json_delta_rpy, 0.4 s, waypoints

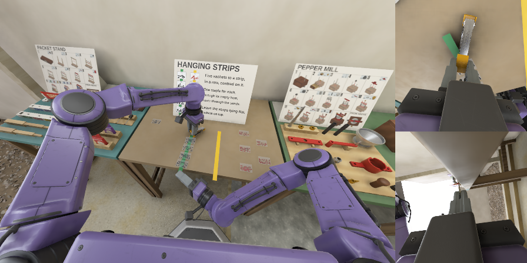R 340 95 762, 59 81 0, 0 0 -100, 1. L 552 60 805, -5 5 -100, -71 -71 1, 20. Base. Camera 127 5 1306, 64 4 -76, 7 -100 0

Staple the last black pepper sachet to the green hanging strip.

{"right": {"grip": 0.00}, "left": {"position": {"x": 37.8, "y": -6.7, "z": 0.4}, "rotation": {"roll": 0.1, "pitch": -0.3, "yaw": -9.3}, "grip": 0.00}}
